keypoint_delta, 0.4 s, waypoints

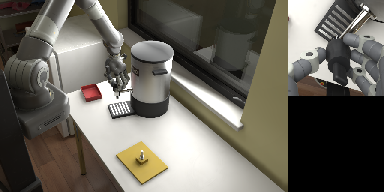R -127 971 1360, 3 100 1, 81 -2 -58, 39, tips 0 -28 174, 30 20 175, 0 34 177, -30 20 175. Camera 1163, 2 61 79, 100 -3 0

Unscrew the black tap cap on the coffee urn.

R500503497503500468495501532t500525491i500492498m500475494r500493498
